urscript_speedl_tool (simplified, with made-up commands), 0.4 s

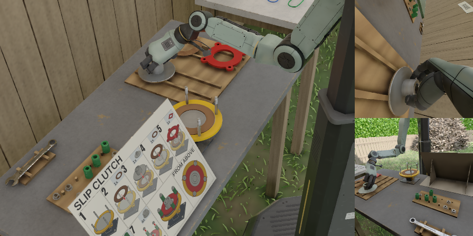R -147 1094 1441, -35 80 49, -82 0 -57, 44, tips 20 24 149, 31 88 150, 8 88 149, -13 49 74. Base. Camera 1149, -4 69 72, 100 6 0

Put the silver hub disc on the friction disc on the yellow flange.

speedl(in_tool([-0.007, 0.001, -0.014, 0.00, 0.00, 0.00]), a=5)
rq_move(189)
set_thumb([0.000, 0.000, 0.000])
set_index([-0.002, 0.000, -0.002])
set_middle([0.000, 0.000, 0.000])
set_ring([0.000, 0.003, -0.010])
set_base([0.000, 0.000, 0.000])
